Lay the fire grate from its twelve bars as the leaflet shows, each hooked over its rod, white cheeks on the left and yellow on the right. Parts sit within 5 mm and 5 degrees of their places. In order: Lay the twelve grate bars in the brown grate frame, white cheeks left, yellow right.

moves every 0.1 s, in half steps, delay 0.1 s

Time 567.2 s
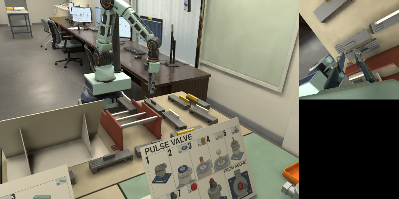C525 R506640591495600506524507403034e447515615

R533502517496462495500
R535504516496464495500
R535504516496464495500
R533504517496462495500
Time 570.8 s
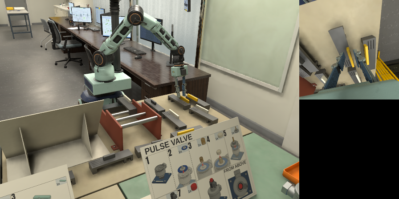C525 R557658611511597478586502551034e483534608

hold
hold
R500500500
hold
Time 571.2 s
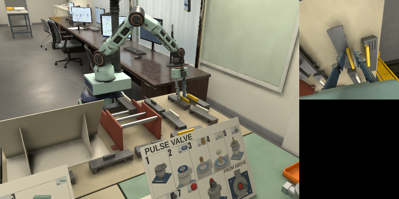C525 R557660611511597478586501551034e484535608

R500500500499500498466
hold
hold
hold
hold
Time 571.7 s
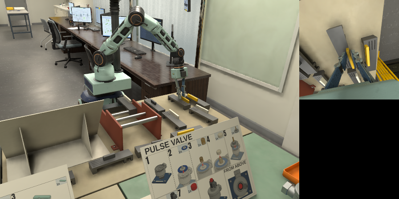C525 R557660611512597478586501551014e484535608

hold
R500498500
R495482498500504500500
R487464495500510500500
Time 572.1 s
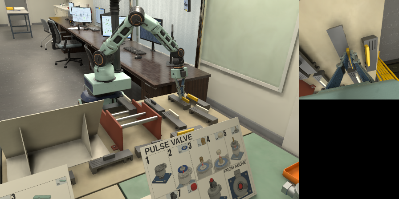C525 R557660611512597478586501551009e484534608

R473450487500520500500
R460446482500530500500
R451448481498534501500
R450456477498536501500
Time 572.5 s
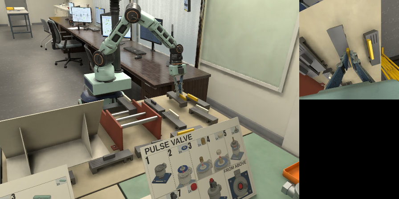C525 R552653608509597478593500538010e478530609

R450464477499538503500
R450470477499538503500
R452468477496536502500
R450466477498536501500
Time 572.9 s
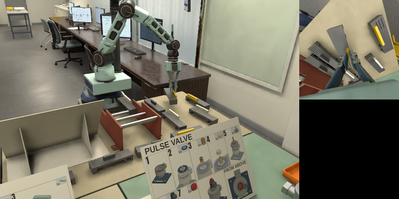C525 R541646603502597476600500510010e470524612

R452466479499534503500
R450468477499536503500
R452468479499536503500
R450468479499536503500
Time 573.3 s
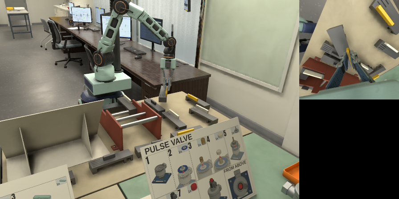C525 R530640598495597476598500481010e462520614

R452468479499536503500
R452468479499536503500
R453468480501536502500
R451470481501536502500
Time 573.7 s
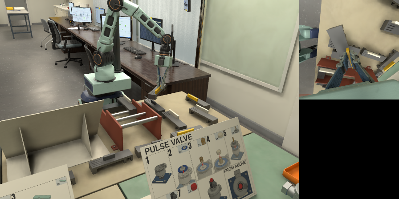C525 R519635594488597479589501455010e455517617

R452472479499536503500
R452474479499536503500
R452476479501536502500
R450476477501536502500
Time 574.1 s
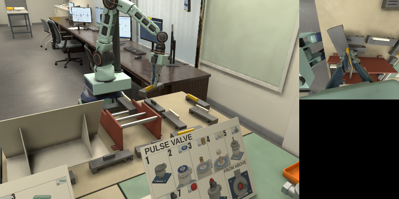C525 R509630589483597483573501432010e449515620

R450478479501536502500
R450482479501536502500
R452484477499536503500
R451486475502536504500
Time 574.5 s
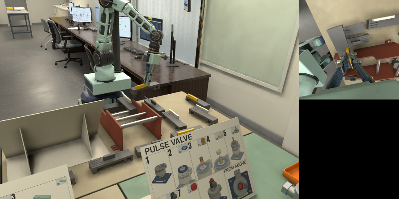C525 R498627584479597489551501414010e443513622

R452486477501536502500
R450486477501536502500
R450488477501536502500
R451488475502534504500
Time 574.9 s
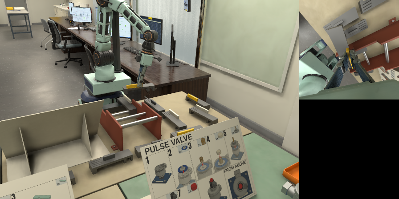C525 R487626579476597496524502403010e439513623

R452490477502534504500
R450490477503536501500
R449492476502536499500
R451492475501536502500
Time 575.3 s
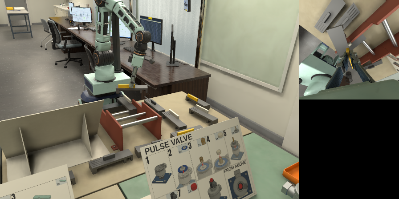C525 R476625574476597503497503400010e437512624

R452494477502536504500
R452496477501536502500
R451498475500534500500
R449498476503536501500
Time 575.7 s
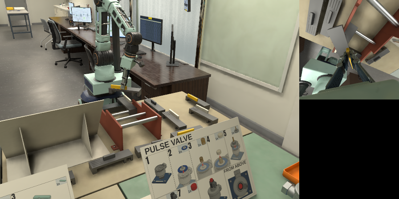C525 R465626569477597510469503405010e435512623

R449502476503536501500
R451504475501536502500
R452508477500536500500
R452508477502536499500
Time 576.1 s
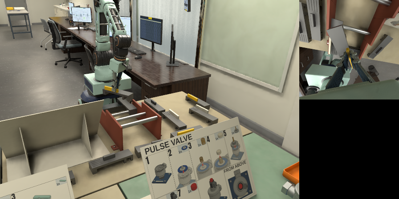C525 R453628563480597516444502417010e435513619

R452512477503536501500
R453516476500536500500
R453520476500534500500
R454524478502530499500
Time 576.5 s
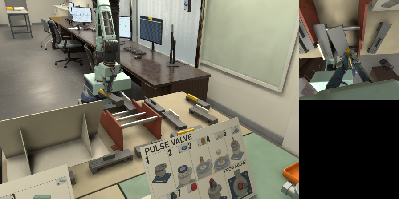C525 R443633558486597521423502437010e435514613

R466526481502522499500
R480520489500512500500
R490506496
R497496499
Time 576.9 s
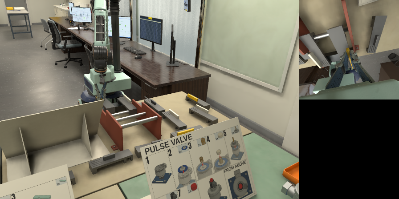C525 R435640554490597523413502451010e435516606

R502492499502500499500
hold
R500494500
R497504499503500497500
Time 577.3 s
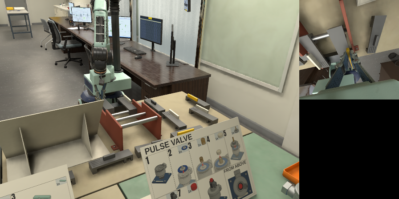C525 R434640554489597523412502452010e435516605

R495516498505502496500
R491522495
R491522495
R495518498
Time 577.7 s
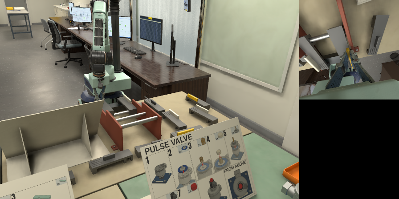C525 R433645553491596525412504452010e436517601

R498512501
R500502500
hold
hold
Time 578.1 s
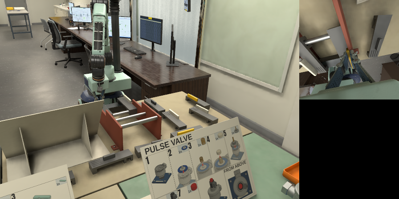C525 R432649553491596525412504452010e436519598

hold
R501500502500500500524
hold
hold
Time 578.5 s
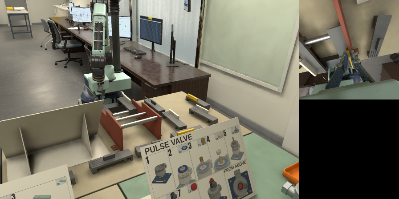C525 R432649553490596525412503452016e436519598

hold
hold
hold
R500498500
R499480498
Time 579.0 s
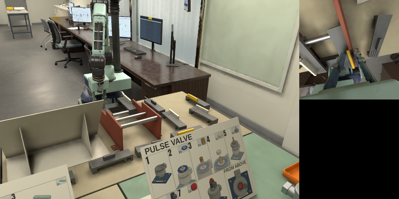C525 R432649553491596525412504452034e436519598

R502460495500504500500
R510444483498514501500
R518438469496524502500
R530450457496532502500
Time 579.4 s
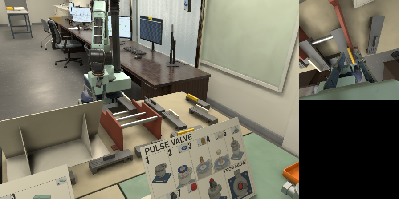C525 R434640550492597524409503459034e435517602

R543466448496536500500
R554480441496536500500
R558486442496536502500
R562488440496538502500
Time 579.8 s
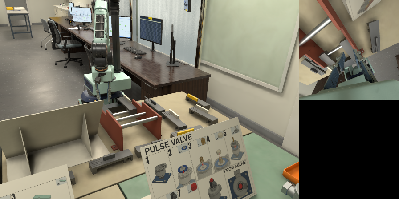C525 R444633539497597522401501484034e437518599

R564490439496538500500
R562492440497538499500
R559492439497536499500
R559494439497536497500
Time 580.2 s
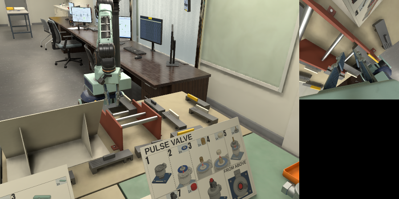C525 R457631525502598520401499513034e443523591

R562494440497538497500
R561494438497538499500
R559494439499536498500
R559496439499536498500
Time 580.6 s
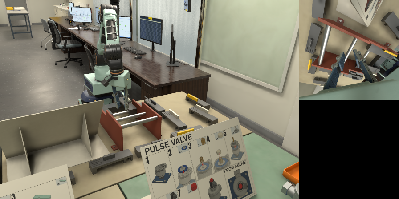C525 R469629513507598518407500537034e449529582

R561496438499538498500
R560498441498536496500
R560500441500536496500
R559506443501536497500
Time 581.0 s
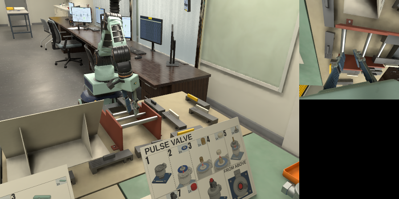C525 R484629498513598515423501564034e454539573

R559514443501536497500
R558524446500538496500
R553536450502536495500
R551550455503534497500
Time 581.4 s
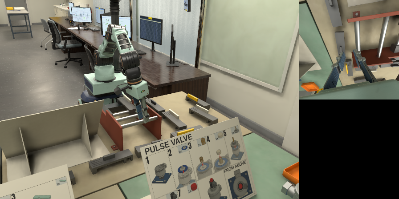C525 R497633486518598512444500583034e460552563

R545562462503530497500
R531554476500520496500
R515538489499510498500
R506518498
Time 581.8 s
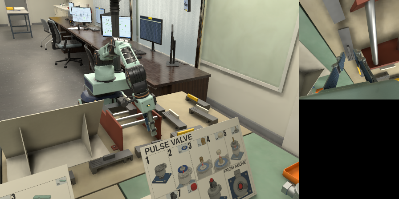C525 R505644479522597510461499592034e463567556

R502508499
R500500500
hold
R500502500
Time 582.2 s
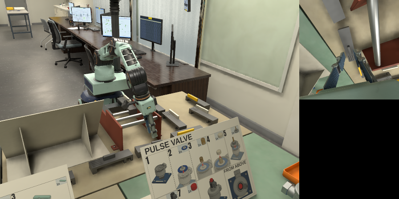C525 R506646479522597510461499592034e464568556

R505522502
R509544505
R513558505498502501500
R513556505
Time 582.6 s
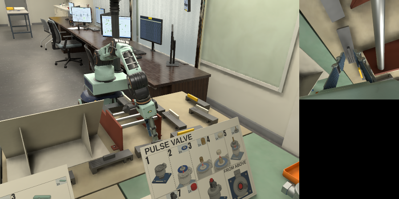C525 R507653480522597510461499592034e465569556

R510542504
R505524502
hold
hold
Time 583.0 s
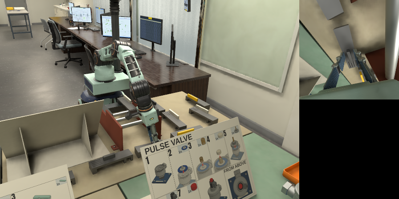C525 R509660481521597509462500592034e466571556

R500500500
hold
R500500500500500500466
hold
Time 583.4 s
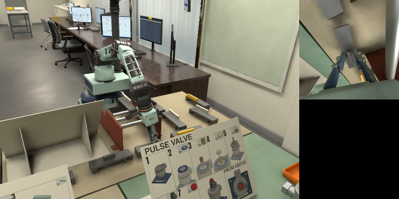C525 R509660481522597509462500592034e467571556

hold
hold
hold
hold
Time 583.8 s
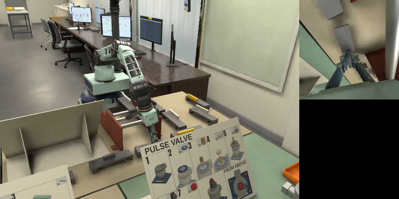C525 R509660481522597509462500592012e467571556

R500496500
R500480500
R499456503
R499420507499500498500
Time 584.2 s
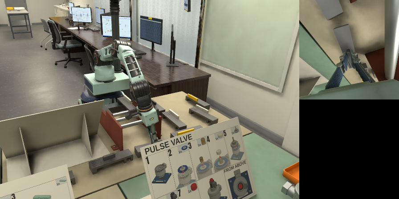C525 R508660481521597510462499592011e466570556

R494388511
R491380515
R490384517499498498500
R488390522499496498500
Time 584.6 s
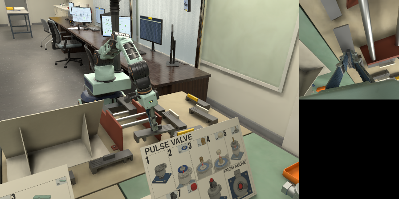C525 R507638483522597509462500592011e465561560

R483394527500492500500
R477408538500484500500
R470432547499476498500
R464458556501468497500
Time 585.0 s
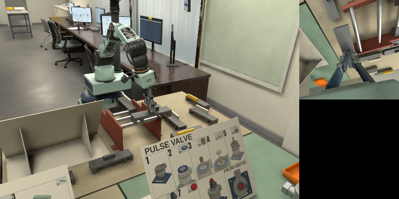C525 R503619490521597511453500588011e462550566

R462476561500464500500
R460490562500464500500
R461494563501464502500
R460496562503466501500
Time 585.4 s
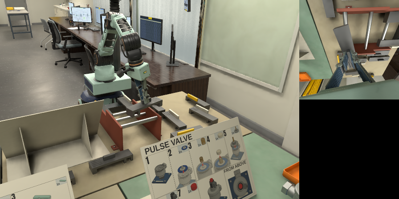C525 R495616503518597516431501573011e457538575

R460498562502464499500
R460498560502464499500
R460500560501464502500
R462502561501466502500
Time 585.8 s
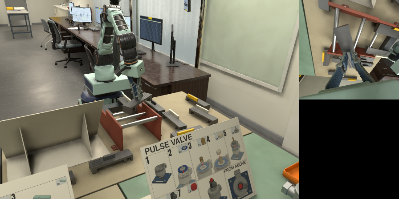C525 R487617517512597521414500551011e453529583

R463502563502464499500
R460502560502466499500
R461506557503466501500
R462508559503464501500
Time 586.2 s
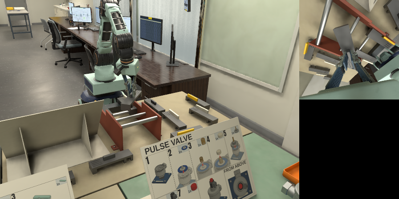C525 R478620530506597523403500526011e448523592

R463508558500464500500
R462510559502464499500
R463510558503466501500
R463514556503466501500
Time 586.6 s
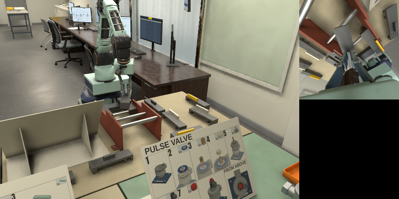C525 R470624543500597524400500498011e444519600

R463514558503464501500
R463514558501464502500
R463516558501466502500
R467522557503468501500
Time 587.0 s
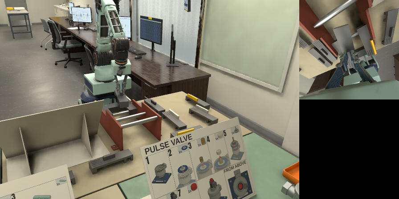C525 R463629556493597523405500470011e440515609

R471526551503470501500
R482526535502478499500
R493522520502490499500
R499510507503496501500
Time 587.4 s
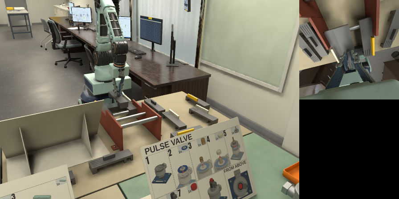C525 R457636565489597522412500452011e437514614

R501498502
hold
hold
R503508501501502502500
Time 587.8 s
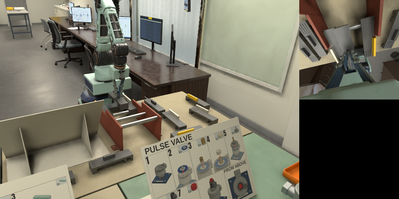C525 R457638566488597522413500451011e438514613

R505526502
R508534503
R508532503
R505526502
